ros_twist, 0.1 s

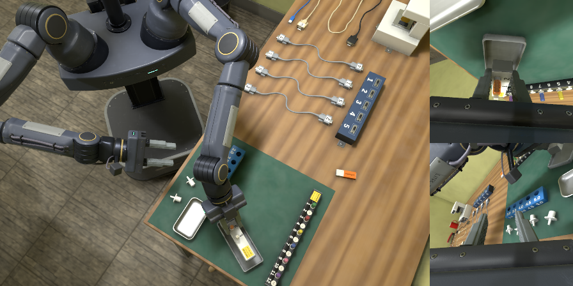R 523 33 149, 30 92 -27, 52 -39 -76, 44. L 753 140 55, 52 10 -85, -18 98 0, 29. Camera 935 40 1084, -39 12 -91, 33 95 -2

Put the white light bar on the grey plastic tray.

right_twist: {linear: {x: 0.000, y: 0.000, z: 0.000}, angular: {x: 0.00, y: 0.00, z: 0.00}}
right_gripper: {position: 0.044}
left_twist: {linear: {x: 0.001, y: -0.001, z: -0.031}, angular: {x: 0.00, y: 0.00, z: 0.00}}
left_gripper: {position: 0.000}
